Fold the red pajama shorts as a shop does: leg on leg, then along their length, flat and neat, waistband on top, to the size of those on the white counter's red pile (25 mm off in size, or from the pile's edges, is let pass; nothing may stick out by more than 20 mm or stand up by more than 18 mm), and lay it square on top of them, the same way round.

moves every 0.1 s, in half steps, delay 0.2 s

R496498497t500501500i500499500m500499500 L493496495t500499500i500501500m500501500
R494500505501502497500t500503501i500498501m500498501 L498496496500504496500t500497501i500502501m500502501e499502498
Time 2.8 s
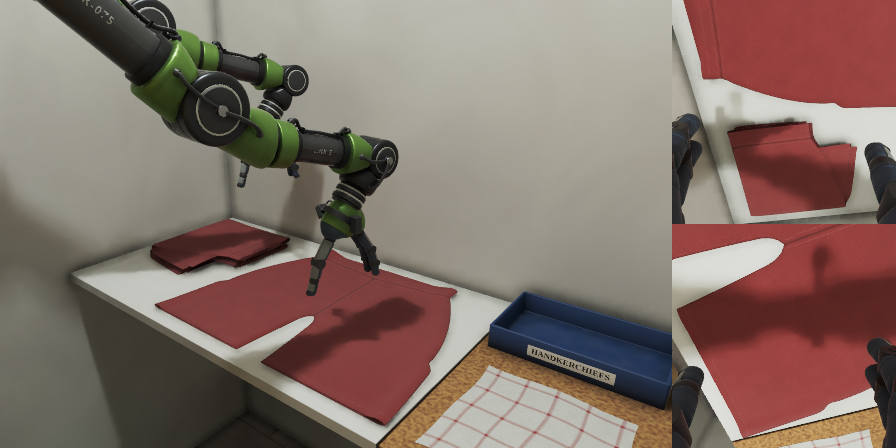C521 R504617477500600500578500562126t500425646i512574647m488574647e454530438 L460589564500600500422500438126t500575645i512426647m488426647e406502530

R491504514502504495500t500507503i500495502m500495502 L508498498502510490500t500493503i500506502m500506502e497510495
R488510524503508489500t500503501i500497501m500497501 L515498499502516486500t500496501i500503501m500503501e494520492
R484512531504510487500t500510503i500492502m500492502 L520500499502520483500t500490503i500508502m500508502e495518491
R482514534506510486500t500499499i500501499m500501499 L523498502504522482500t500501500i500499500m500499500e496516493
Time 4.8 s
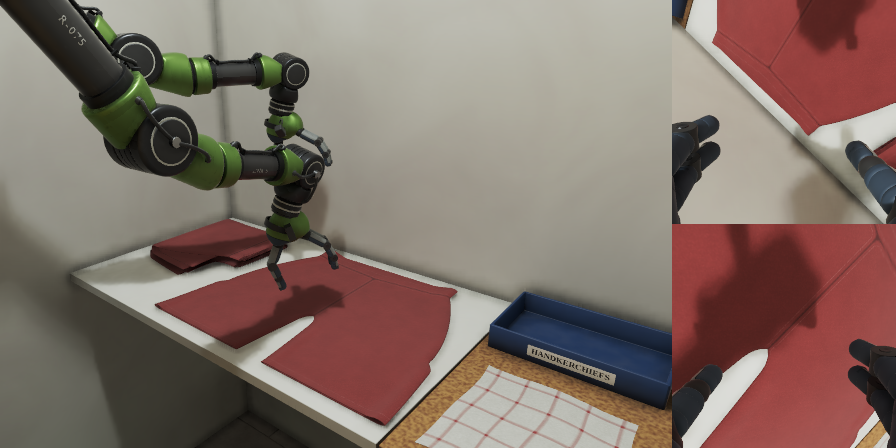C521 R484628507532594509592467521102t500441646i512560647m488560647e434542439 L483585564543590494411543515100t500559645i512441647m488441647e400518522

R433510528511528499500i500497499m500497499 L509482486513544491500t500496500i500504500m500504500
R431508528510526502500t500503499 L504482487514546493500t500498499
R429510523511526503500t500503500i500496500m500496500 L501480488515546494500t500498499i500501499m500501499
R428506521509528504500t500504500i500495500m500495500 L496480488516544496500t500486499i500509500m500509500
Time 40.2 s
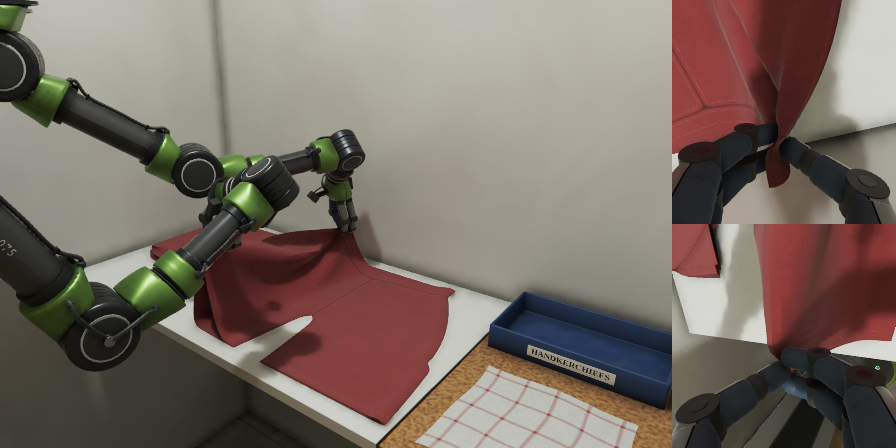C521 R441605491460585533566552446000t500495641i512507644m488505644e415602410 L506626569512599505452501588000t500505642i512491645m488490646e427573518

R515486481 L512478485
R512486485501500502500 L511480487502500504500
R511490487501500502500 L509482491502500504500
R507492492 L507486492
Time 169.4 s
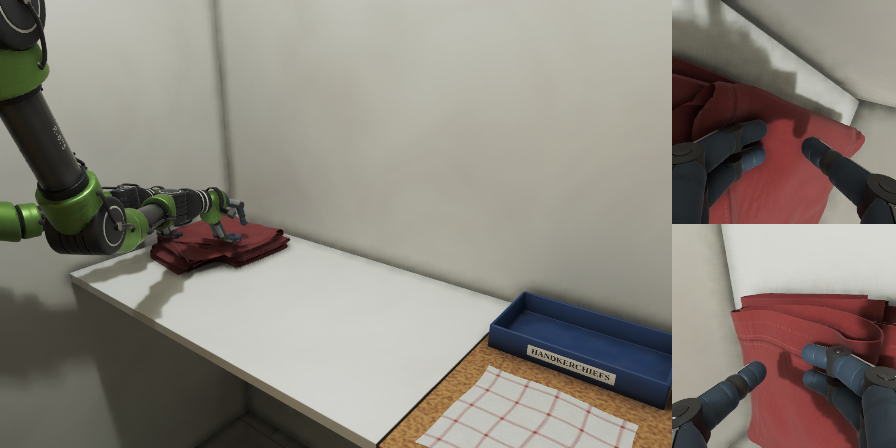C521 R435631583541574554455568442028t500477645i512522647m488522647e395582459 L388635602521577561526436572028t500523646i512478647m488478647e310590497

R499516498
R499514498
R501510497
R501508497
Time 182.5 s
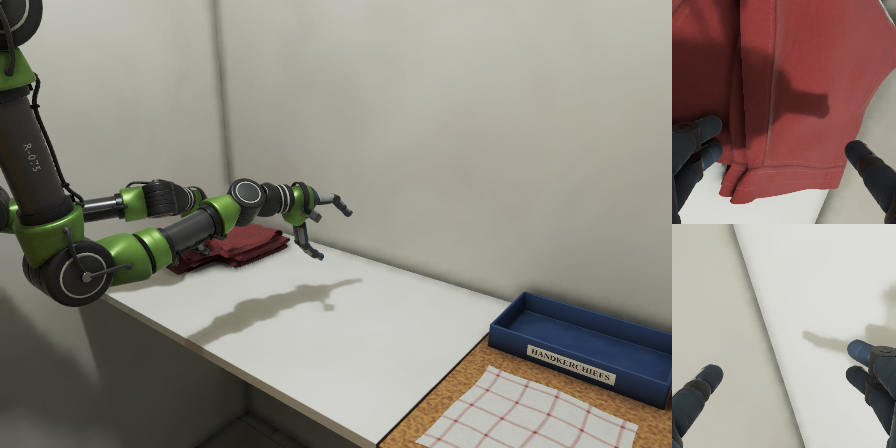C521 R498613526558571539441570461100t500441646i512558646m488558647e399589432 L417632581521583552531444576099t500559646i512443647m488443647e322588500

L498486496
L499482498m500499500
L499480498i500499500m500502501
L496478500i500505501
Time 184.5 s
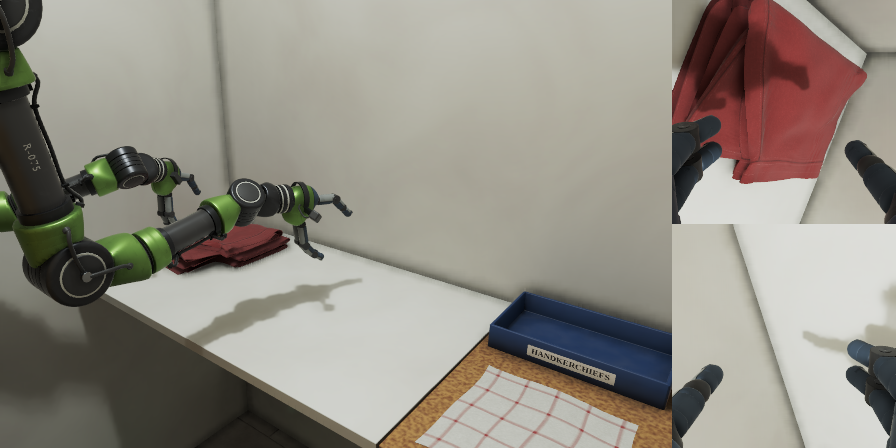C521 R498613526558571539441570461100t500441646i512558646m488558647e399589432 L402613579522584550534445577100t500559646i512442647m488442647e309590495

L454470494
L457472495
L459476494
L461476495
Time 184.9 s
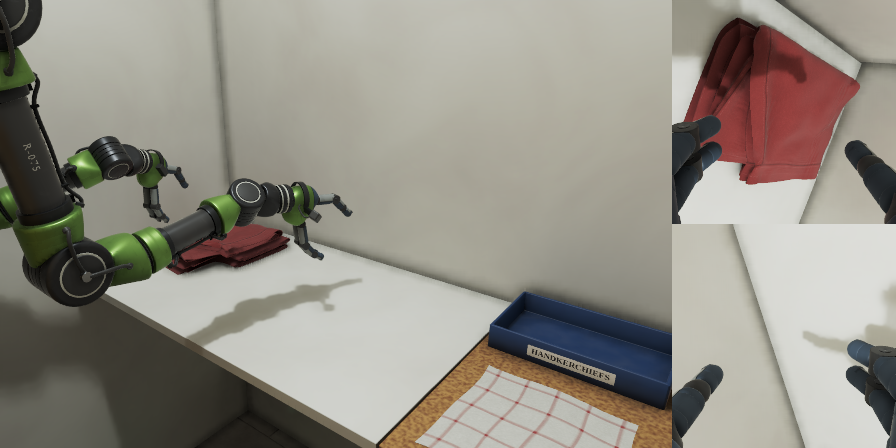C521 R498613526558571539441570461100t500441646i512558646m488558647e399589432 L394608578522584549534446577100t500559646i512442647m488442647e304590492

L466478495
L471482497
L481488498
hold
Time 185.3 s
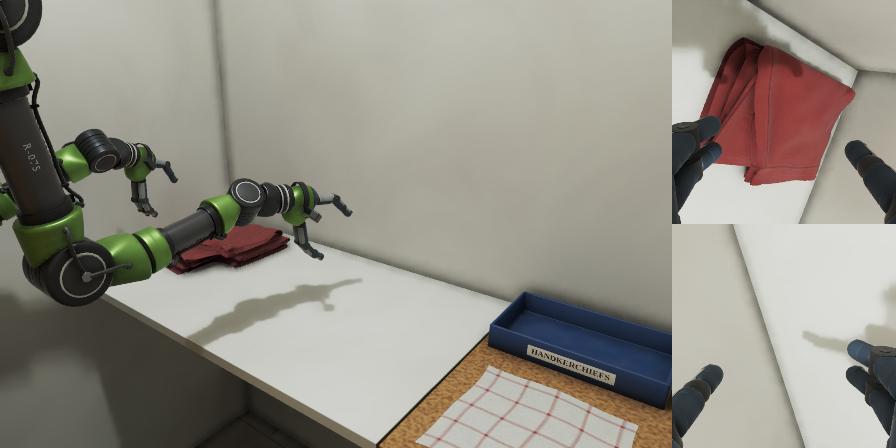C521 R498613526558571539441570461100t500441646i512558646m488558647e399589432 L388604577522584549535446577100t500559646i512442647m488442647e301590489

hold
hold
hold
hold
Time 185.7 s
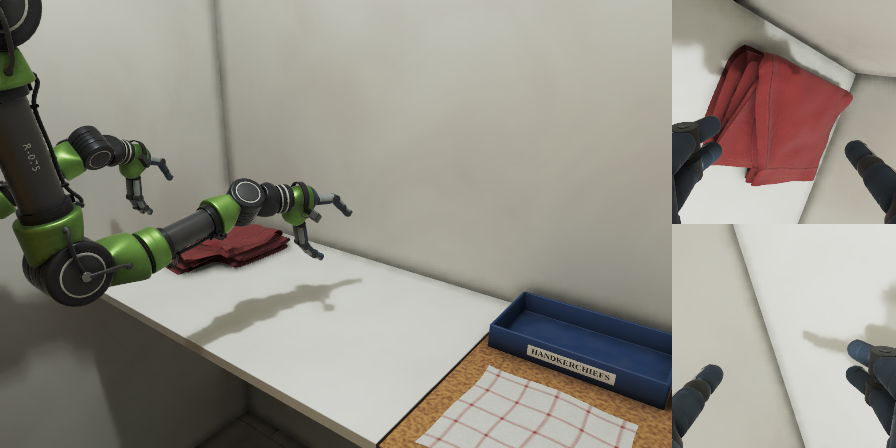C521 R498613526558571539441570461100t500441646i512558646m488558647e399589432 L385603577522584549535446577100t500559646i512442647m488442647e300589488

hold
hold
hold
hold
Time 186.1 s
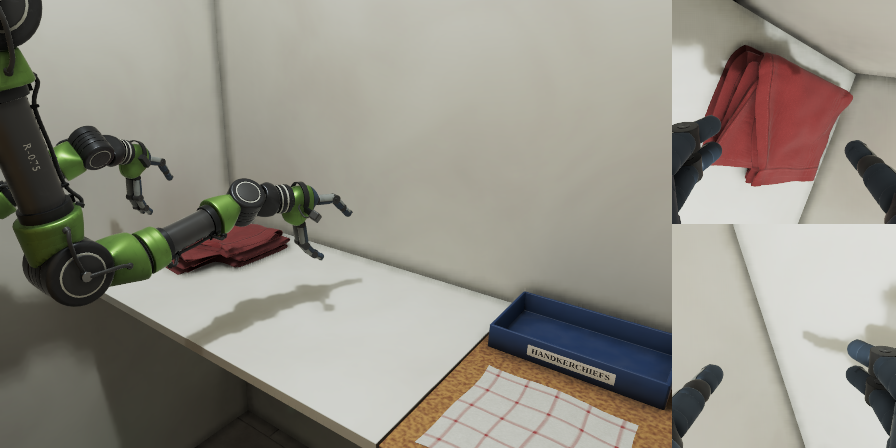C521 R498613526558571539441570461100t500441646i512558646m488558647e399589432 L385603577522584549535446577100t500559646i512442647m488442647e300589488

hold
hold
hold
hold
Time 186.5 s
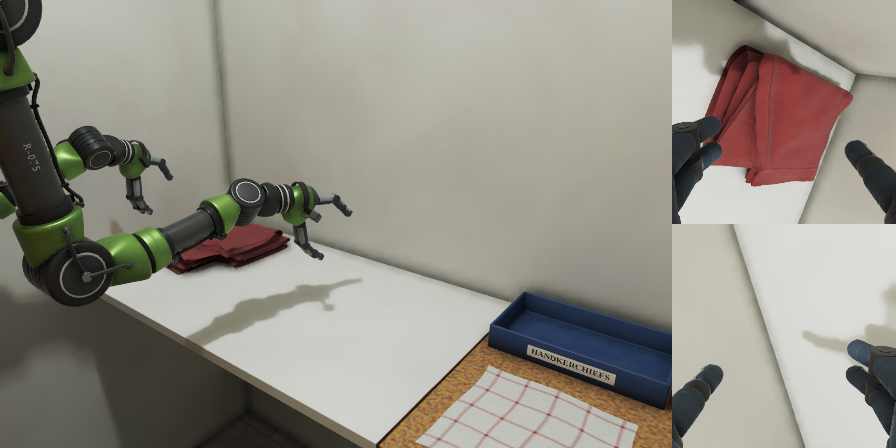C521 R498613526558571539441570461100t500441646i512558646m488558647e399589432 L385603577522584549535446577100t500559646i512442647m488442647e300589488

done
